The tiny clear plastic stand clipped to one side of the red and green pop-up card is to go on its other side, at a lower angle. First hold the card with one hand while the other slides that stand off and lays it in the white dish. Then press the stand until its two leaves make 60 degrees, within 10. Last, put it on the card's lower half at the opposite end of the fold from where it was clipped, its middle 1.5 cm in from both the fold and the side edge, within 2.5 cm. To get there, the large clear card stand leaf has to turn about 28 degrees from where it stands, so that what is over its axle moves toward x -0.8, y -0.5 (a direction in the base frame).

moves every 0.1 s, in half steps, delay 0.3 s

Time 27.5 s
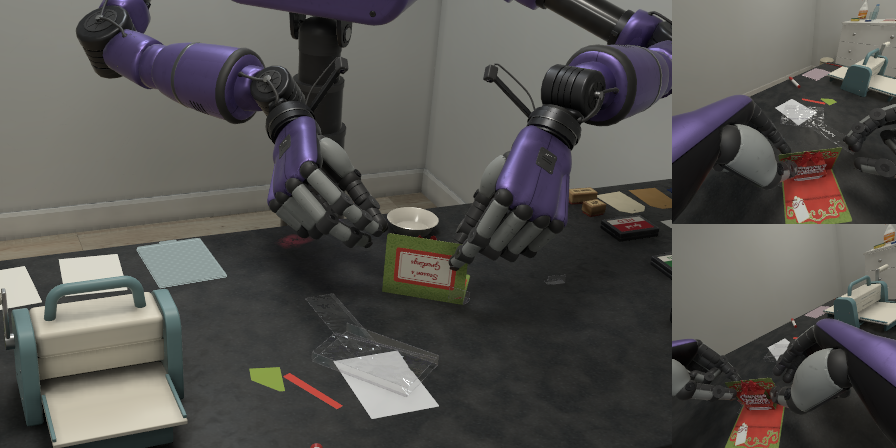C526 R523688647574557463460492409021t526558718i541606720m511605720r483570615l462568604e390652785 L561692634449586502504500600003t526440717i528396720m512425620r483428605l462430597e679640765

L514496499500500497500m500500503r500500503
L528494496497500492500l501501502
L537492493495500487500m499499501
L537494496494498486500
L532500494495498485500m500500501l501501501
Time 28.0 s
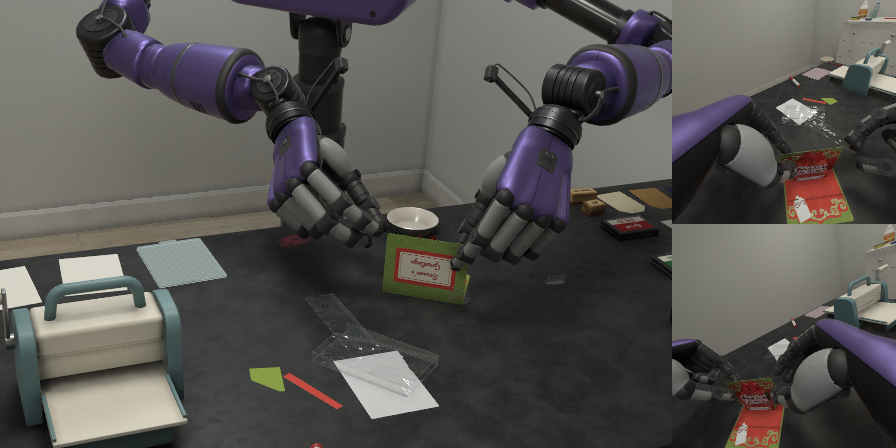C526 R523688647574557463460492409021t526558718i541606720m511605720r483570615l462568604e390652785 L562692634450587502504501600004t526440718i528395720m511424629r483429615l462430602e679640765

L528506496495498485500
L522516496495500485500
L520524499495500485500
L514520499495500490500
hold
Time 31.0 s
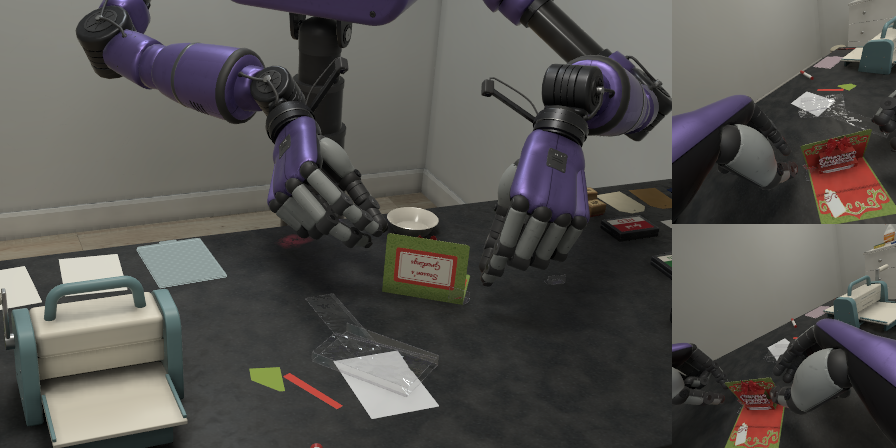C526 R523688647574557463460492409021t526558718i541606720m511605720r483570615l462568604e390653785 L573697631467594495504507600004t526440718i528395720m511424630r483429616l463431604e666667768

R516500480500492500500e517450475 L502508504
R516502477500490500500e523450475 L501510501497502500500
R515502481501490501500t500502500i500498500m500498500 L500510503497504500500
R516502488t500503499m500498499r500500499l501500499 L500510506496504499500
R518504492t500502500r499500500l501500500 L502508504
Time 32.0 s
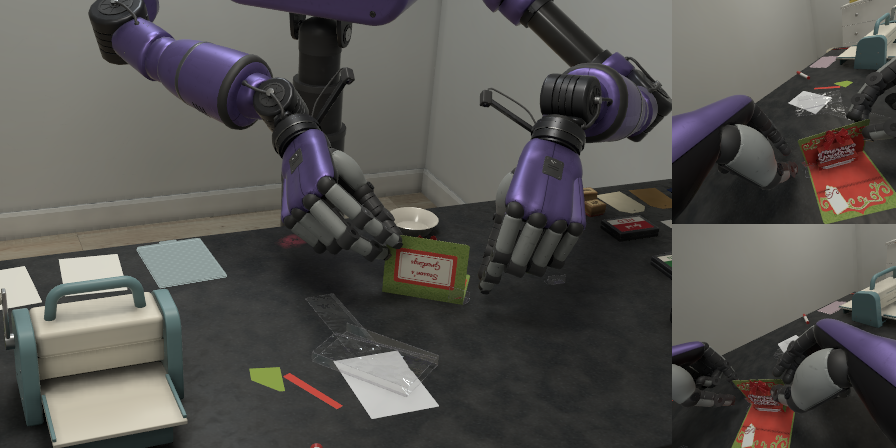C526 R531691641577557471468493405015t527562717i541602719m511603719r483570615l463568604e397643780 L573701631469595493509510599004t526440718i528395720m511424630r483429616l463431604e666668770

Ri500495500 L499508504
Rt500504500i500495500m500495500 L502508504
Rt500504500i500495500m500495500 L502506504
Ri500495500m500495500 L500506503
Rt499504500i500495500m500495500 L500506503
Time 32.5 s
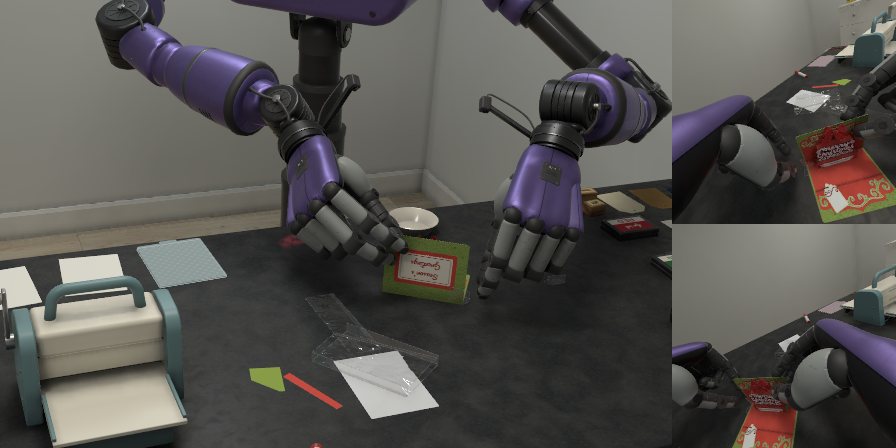C526 R533693640576557469468492406007t527564717i541597719m511599719r483570616l462568605e401646780 L573703631469595493510511599004t526440718i528395720m511424630r483429616l463431604e666669770

Rt499504500 L499506504
Rt500503499i500498499m500498499r500500499l501500499 L500504503
Rt501512496i499494498m500495497r500501496l501501496 L500504503
Rt502520493i498490496m499491495r500500495l501501495 L500504503
Rt502522492i497489496m499490495r500500495l501501495
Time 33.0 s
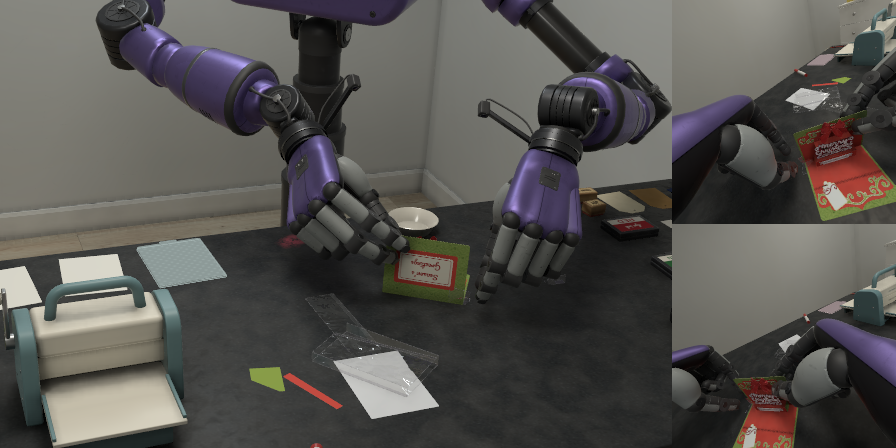C526 R533693640576557469468492406000t527568718i541592720m511593720r483570616l462568605e401646780 L572705631468595493510511599004t526440718i528395720m511424630r483429616l463431604e666670771

Rt502522492i497489496m499489495r500500495l501501496
Rr500501495l501501496
Rr500501495l501501496
Rr499501495l500501496
Rr499501495l500501496
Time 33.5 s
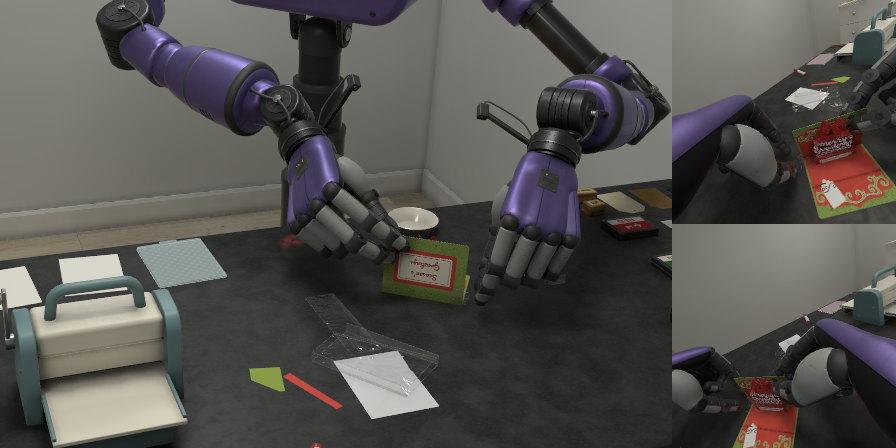C526 R533693640576557469467492406000t527570717i541591719m511592719r483570609l463570598e401646780 L572706631468595493510511599004t526440718i528395720m511424630r483429616l463431604e665671771

R502502504 L500498503
Rr500501496l500501496 L499498501
hold
Rr500502497l500501497
hold
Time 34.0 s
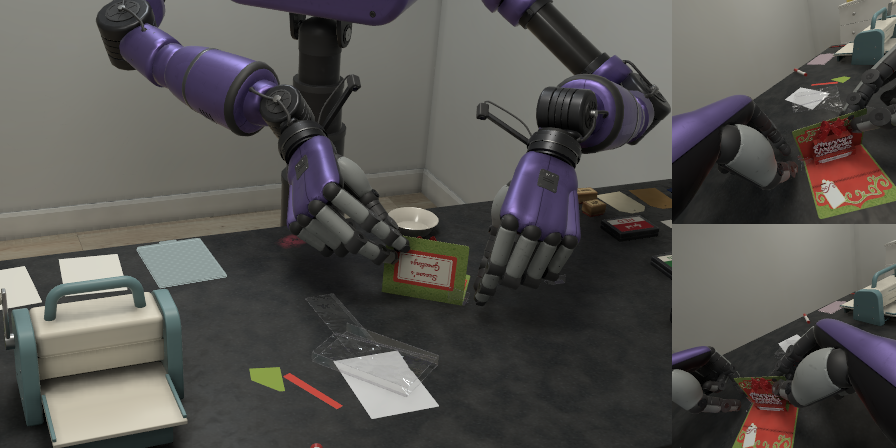C526 R533693640576557469467492406000t527570717i541591719m511592719r483571602l462572592e401646780 L572706631468595493510511599004t526440718i528395720m511424630r483429616l463431604e665670771

Rr499503499
L497500503
L489504503
L483508504500502500500
L483508504
L486506503
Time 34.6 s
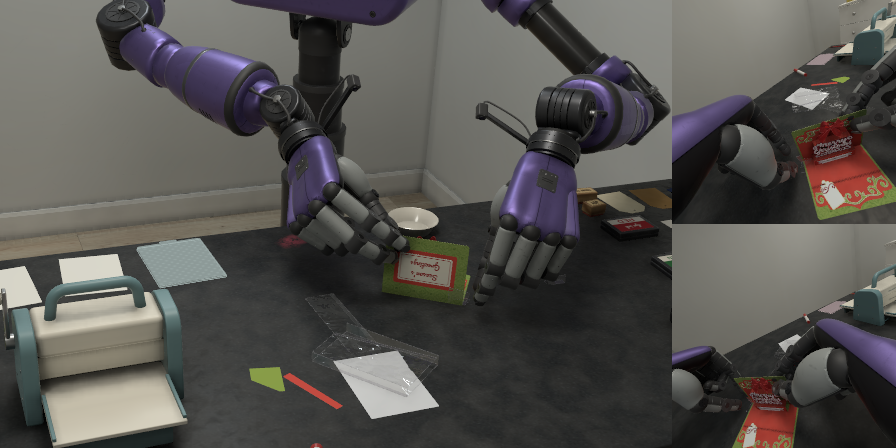C526 R533693640576557469467492406000t527570717i541591719m511592719r482574598l462573589e401646780 L571706631468595493510511599004t526440717i528395720m511424630r483429616l463431604e665671771

L487504505
L492502506
L495502506
hold
hold
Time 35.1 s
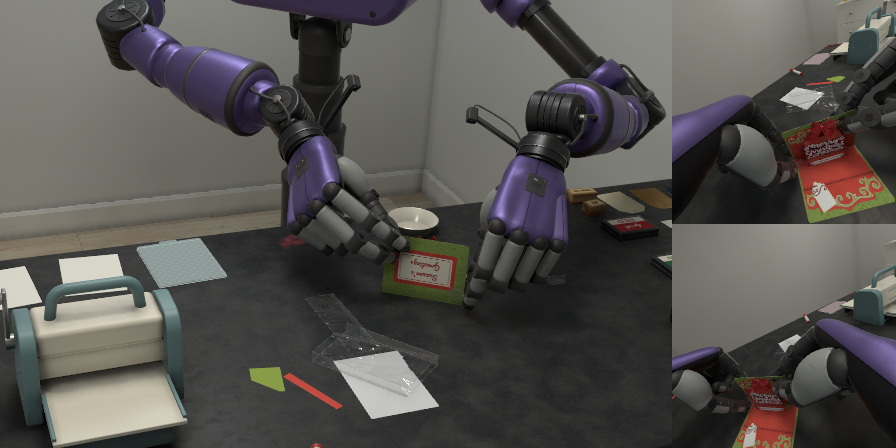C526 R533693640576557469467492406000t527570717i541591719m511592719r482575598l461573589e401646780 L567709631469595493510511599004t526440718i528395720m511424630r483429616l463431604e663673770

hold
Lt500495500i500506500
L501498501
Li500506500
Lt500496500i501506500
Lt500496500i501506500
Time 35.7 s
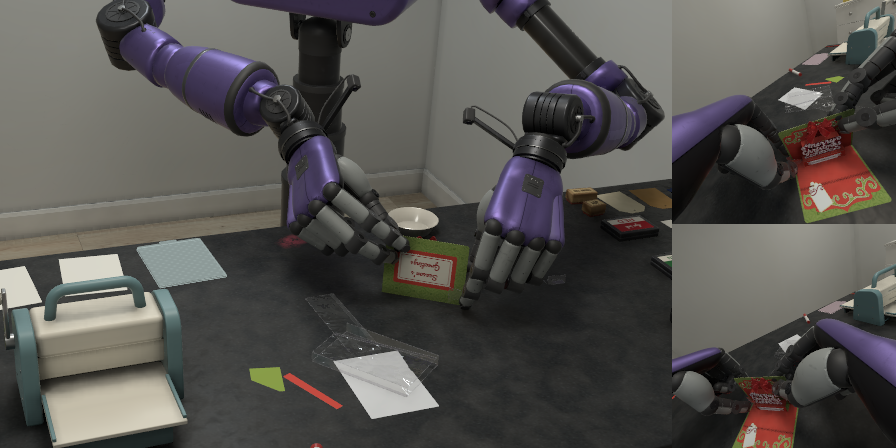C526 R533693640576557469467492406000t527570717i541591719m511592719r482575598l461573589e401646780 L566709632468595493510511599003t526440718i528396720m511424630r483429616l463431604e662673770

Lt500496500i501506499
Lt500496500
Lt500496500i500502500
Lt500498499i500503499m500500499
Lt501492497i502511497m500500495r500500496l500500497
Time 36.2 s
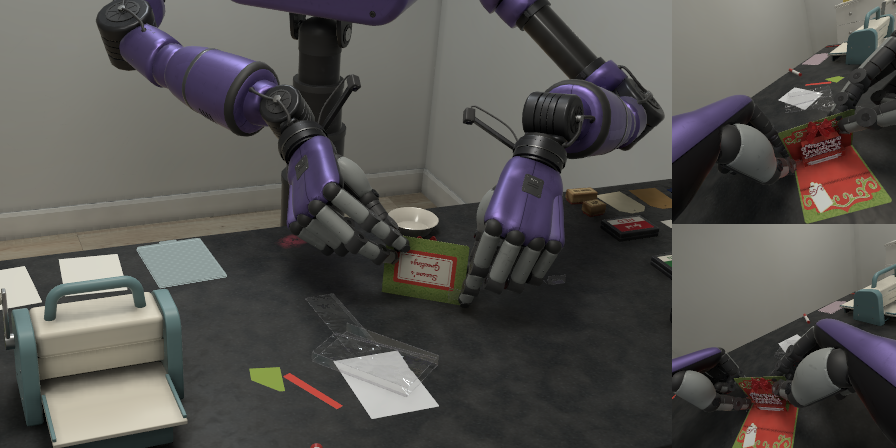C526 R533693640576557469467492406000t527570717i541591719m511592719r482575598l461573589e401646780 L566709631468595493510511599000t527432718i529406720m511424630r483429616l463431604e662673770

Lt501486495i503517494m500501494r500500495l501500496
L503498503t502483494i503517493m500501494r500500495l501499496
L506498503t502483494i503517493m500500494r500500495l501499496
L508498500i503516494m500500494r499500495l501499496
L513498498m500500495r499499495l501499496
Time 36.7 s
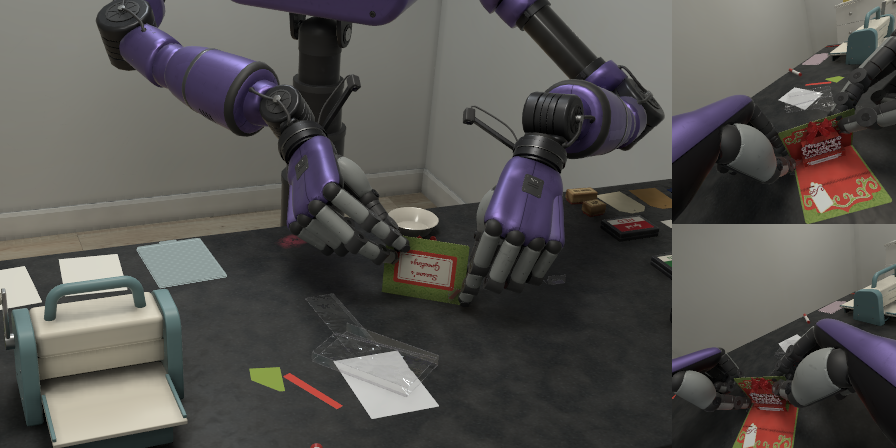C526 R533693640576556469467492406000t527570717i541591719m511592719r482575598l461573589e401646780 L566709631468595493510511599000t527431717i529409720m511424626r483430613l463431601e662673770

L515498498t501484495m501500495r500499495l500499496
L517498499m501500495r500499495l500499496
L517498499m500500495r500499495l500499496
L518498498m500499496r499499496l500499496
L518500498m500498497r499498497l500499497
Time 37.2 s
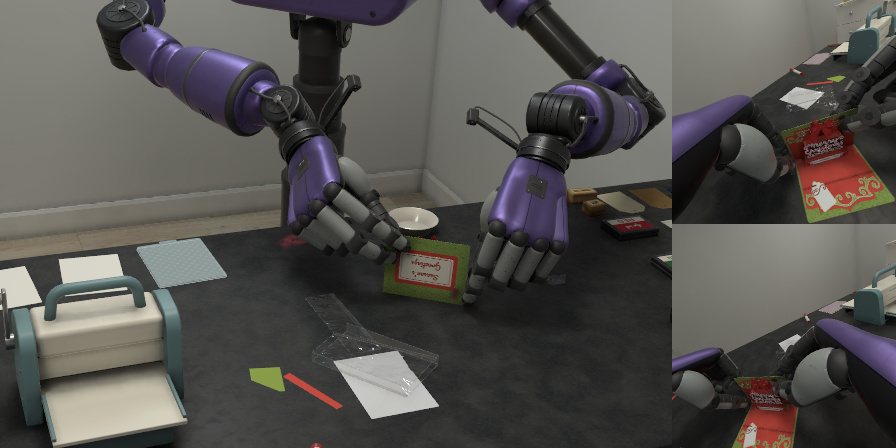C526 R533693640577556469468492406000t527570717i541591719m511592719r482575598l461573589e401646780 L568709631468595493510511599000t527430717i530409719m511425617r483429605l463429595e663673770

L521500498
Rt503522492i497488495r500501499 L524500498m500498498r500497498l500499499
L525498496
L524496498
L525492496
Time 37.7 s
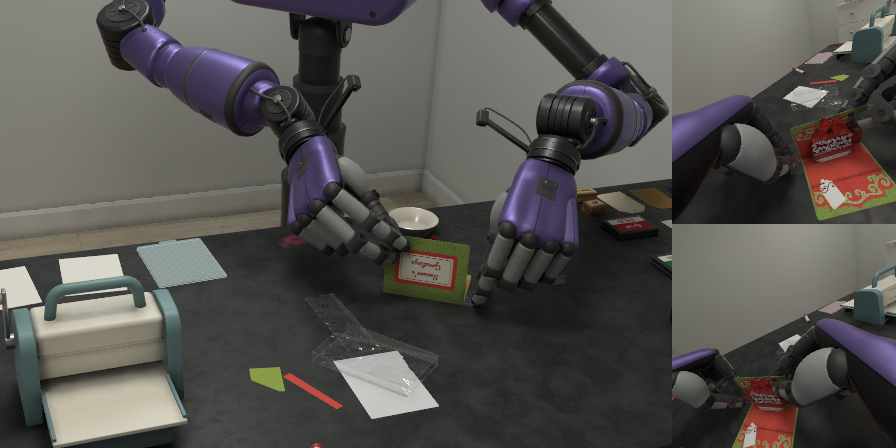C526 R533693640577556469468492406000t527570717i541591719m511592719r482575598l461573589e401646780 L572709630468595493510511599000t527430717i530409719m512423611r482427599l462428590e665671771

L525486496
L525474496
L528460496
L523460499
L510480501
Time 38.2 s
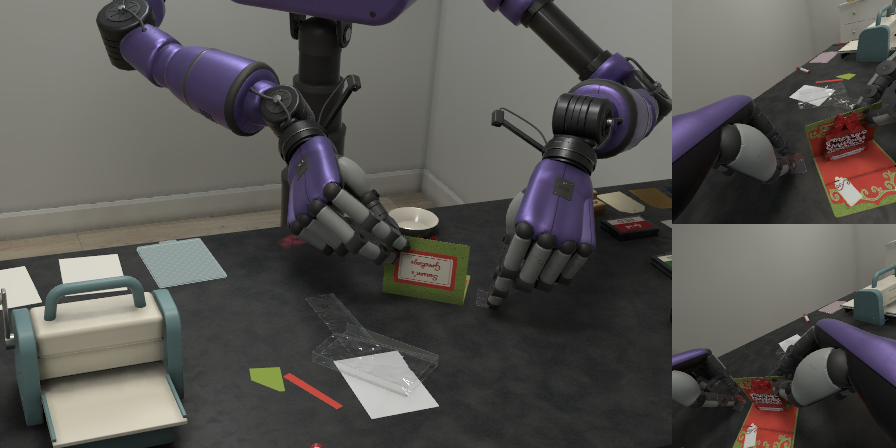C526 R533693640576557469468492406000t527570717i541590719m511592719r483575598l461573589e401646780 L578708628468595493511511599000t527430717i530409719m512421610r483425598l461427589e667669772

hold
L501502501
hold
L490490526500508500500
L470478565500522500500
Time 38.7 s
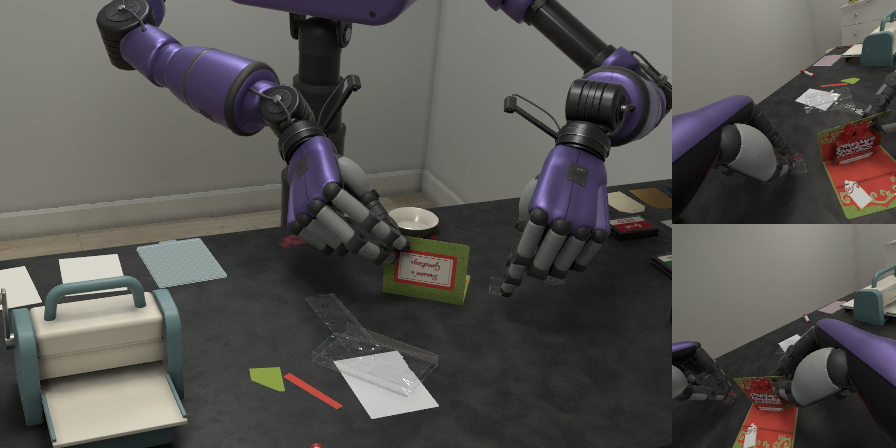C526 R533693640576557469468492406000t527570717i541590719m511592719r483575598l461573589e401646780 L582702627468595493510511599000t527430717i530409719m512421610r483425598l461427589e669665771

L457468594500532500500
L452468602500534500500
L450480601503536500500e504494501
L450488598506538500500
L452494597507538501500
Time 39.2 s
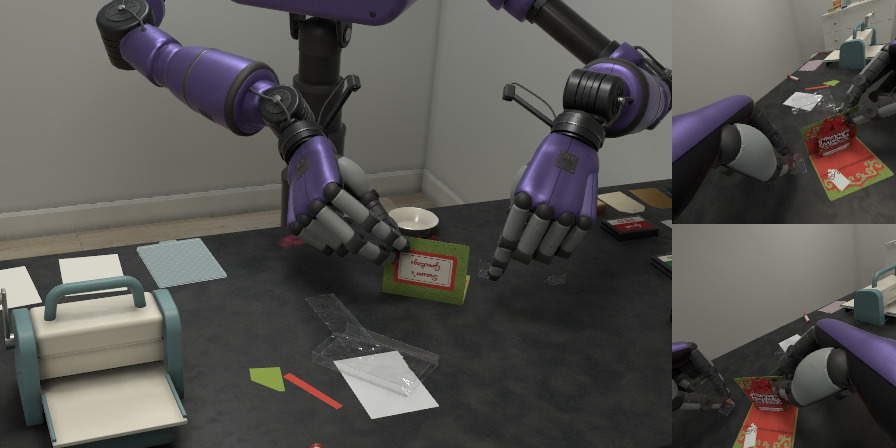C526 R533693640576557469468492406000t527570717i541590719m511592719r483575598l461573589e401646780 L577697638468595496523512596000t527430717i530409719m512421610r483425598l461427589e674662776

L453496595509536502500
L453502595509536502500
L451502594507536501500
L451504594506536503500
L454506594506534503500
